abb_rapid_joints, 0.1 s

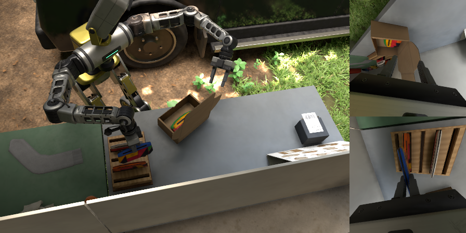R joints 115 40 -102 80 95 -91 -29, 549 -253 967, 23 -10 -97, -89 38 -25, 9. L joints 102 58 -95 68 137 -69 -83, 576 284 969, 33 -71 -62, 94 17 30, 55. Torso joints 271. Base. Camera 993 -538 2146, -32 39 -87, 72 70 5
T_ROB_R: MoveAbsJ [115.2,39.8,-102.0,80.0,95.4,-91.1,-28.7], vmax, fine, tool0;
T_ROB_R: g_MoveTo 9.5;
T_ROB_L: MoveAbsJ [102.2,57.6,-94.7,68.0,137.1,-68.6,-82.8], vmax, fine, tool0;
T_ROB_L: g_MoveTo 55.1;
Set_torso [270.9];
Set_base [0.0,0.0,0.0];

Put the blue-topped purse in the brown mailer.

T_ROB_R: MoveAbsJ [115.9,38.7,-100.9,87.6,97.6,-90.0,-28.6], vmax, fine, tool0;
T_ROB_R: g_MoveTo 0.0;
Set_base [0.0,-0.1,0.0];
